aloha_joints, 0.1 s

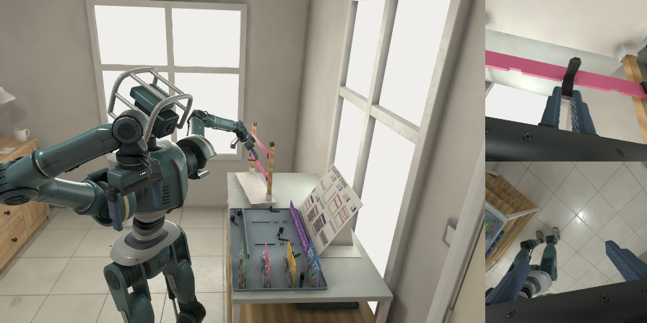R joints 166 57 -128 97 -50 115 -145, 333 -337 509, 1 0 -100, 0 -100 0, 110. L joints 69 133 -105 64 -39 44 135, -4 830 204, 38 39 -84, -70 72 1, 15. Torso joints 489. Base. Camera 886 -804 933, -47 79 -38, 85 52 3
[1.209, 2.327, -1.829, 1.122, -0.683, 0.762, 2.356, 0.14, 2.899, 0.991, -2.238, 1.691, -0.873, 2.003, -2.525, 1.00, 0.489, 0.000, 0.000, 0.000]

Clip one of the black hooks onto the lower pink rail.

[1.214, 2.314, -1.834, 1.109, -0.682, 0.761, 2.355, 0.00, 2.899, 0.990, -2.238, 1.691, -0.873, 2.003, -2.525, 1.00, 0.489, 0.000, 0.000, 0.000]
